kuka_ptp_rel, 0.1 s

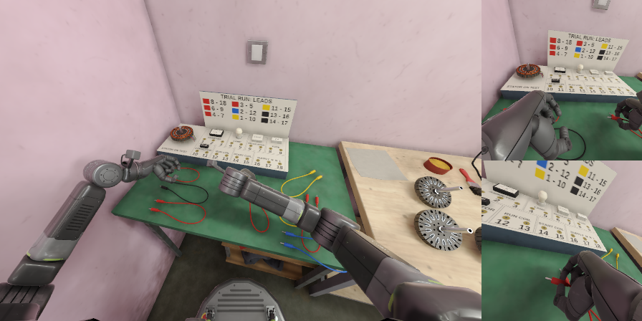R joints 45 8 -65 96 4 -103 101, 477 6 896, 13 17 -98, 81 -59 1, 1, tips 18 34 106, 19 56 108, 6 44 64, -10 42 57, -22 41 51. L joints 13 45 -6 111 68 -62 37, 463 232 991, 2 -67 -74, -100 -3 0, 11, tips 18 -28 106, 18 -66 108, 6 -43 74, -10 -40 66, -21 -39 60. Torso joints 362. Base. Head 0 45. Camera 75 2 1457, 70 0 -71, 0 -100 0

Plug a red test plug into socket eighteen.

R: PTP_REL {A1 1.78, A2 0.74, A3 -0.89, A4 0.34, A5 2.67, A6 0.68, A7 -5.29}
R: GRIP(0.0)
